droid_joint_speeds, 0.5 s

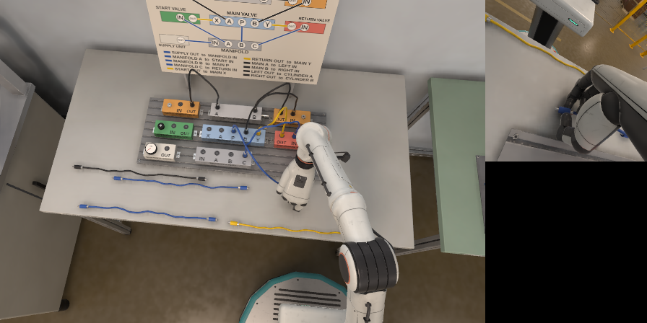R joints -14 36 86 -137 -100 51, 558 146 2, 15 -1 -99, -97 20 -15, 0, tips 23 53 153, 27 80 156, 9 62 96, -14 58 85, -30 57 77. Torso joints 469. Base. Camera 236 308 1230, 32 3 -95, 10 -100 0

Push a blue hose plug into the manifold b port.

[0.00, -0.14, 0.04, 0.05, -0.02, 0.09, 1.00, 0.000, 0.000, 0.000, 0.000, 0.000, 0.000, 0.000, 0.005, -0.009, -0.001, 0.005, -0.008, -0.001, 0.002, -0.006, 0.000, 0.000, 0.000, 0.000]
